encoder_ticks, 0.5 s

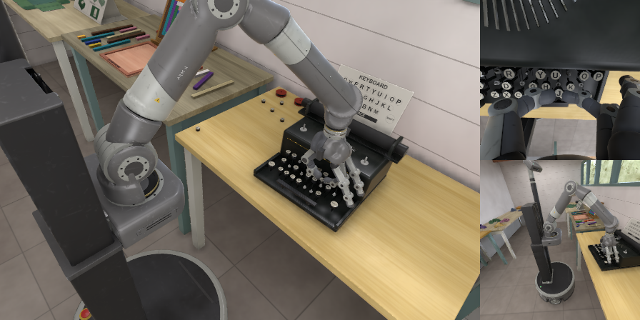R joints 11 31 -19 103 -4 53 37, 544 -257 86, 0 -5 -100, 7 -100 5, 10, tips 0 -20 157, 30 111 167, 0 13 160, -30 111 168. Torso joints 683. Base. Camera -136 -575 784, 52 53 -67, 74 -67 5
2177,2406,1829,3223,2004,2653,2468,10,0,-20,157,30,111,167,0,13,160,-30,111,168,683,0,0,2048

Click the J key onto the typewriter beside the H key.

2174,2419,1826,3220,2014,2645,2489,6,0,-18,157,30,111,167,0,11,159,-30,111,168,683,0,0,2048
